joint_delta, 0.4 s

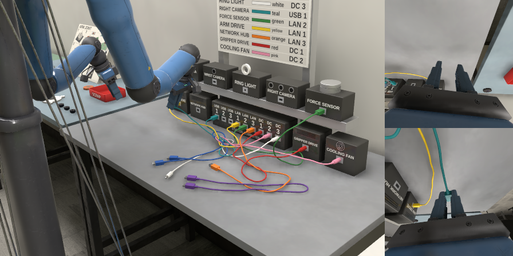R joints -25 18 83 24 -94 -74, 484 75 108, -8 41 -91, -98 -21 -1, 15. L joints 29 -13 121 13 -93 -39, 391 328 116, 34 -8 -94, 23 97 0, 34. Torso joints 777. Base. Camera -462 -1209 654, 58 72 -38, 76 -64 -5

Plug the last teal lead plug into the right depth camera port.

R595446646454466676485 B500500500
